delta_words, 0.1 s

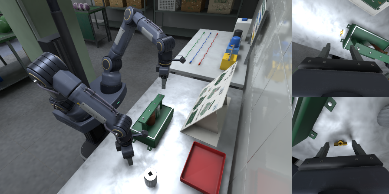R -121 686 369, 0 100 0, 26 0 -97, 75. L 76 512 702, 0 100 0, -21 0 -98, 64. Base. Camera 710, -4 66 75, 100 6 0

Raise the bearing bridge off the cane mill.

R up 17 ccw 2 open 4 L left 4 up 14 near 7 cw 8 B500500500
